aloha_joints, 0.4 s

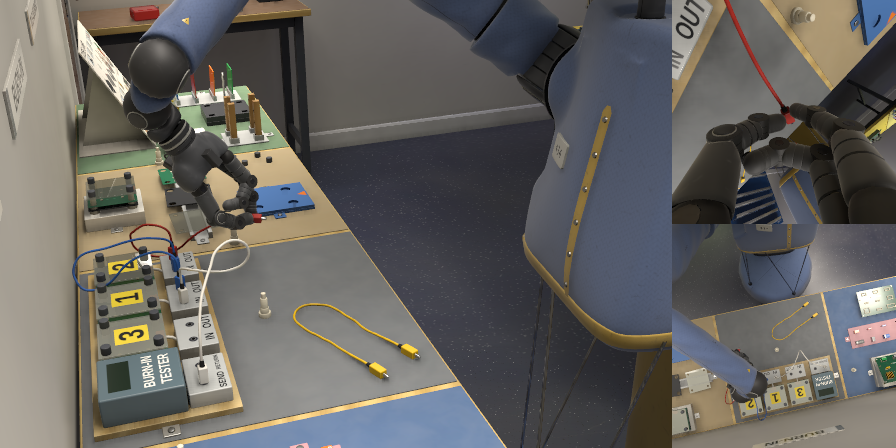R joints 129 19 -142 98 -76 59 -78, 656 -223 115, -56 -8 -83, -61 -64 47, 0, tips 0 -9 172, 15 16 179, -15 -25 119. Torso joints 567. Base. Camera 722 1133 720, -15 -89 -42, -98 18 -4
[2.244, 0.335, -2.485, 1.716, -1.320, 1.031, -1.362, 0.00, 0.000, -0.009, 0.172, 0.015, 0.016, 0.179, -0.015, -0.025, 0.119, 0.567, 0.000, 0.000, 0.000]

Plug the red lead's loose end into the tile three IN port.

[2.420, 0.345, -2.458, 1.750, -1.355, 1.062, -1.401, 0.00, 0.000, -0.001, 0.169, 0.015, -0.003, 0.171, -0.015, -0.025, 0.119, 0.568, 0.000, 0.000, 0.000]
